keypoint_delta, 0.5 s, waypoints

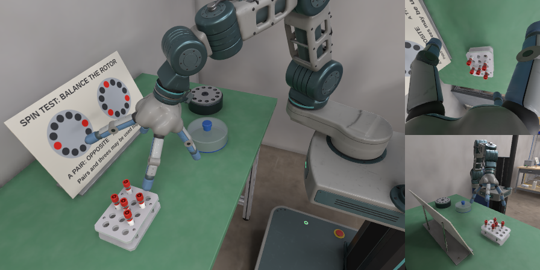R -149 437 449, -41 91 -8, 20 0 -98, 160, tips 0 -93 158, 124 0 138, 0 93 158, -124 0 138. Camera 610, -2 65 76, 100 4 0

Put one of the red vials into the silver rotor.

R497511489504500485494500518t500512500i500500500m500488500r500500500
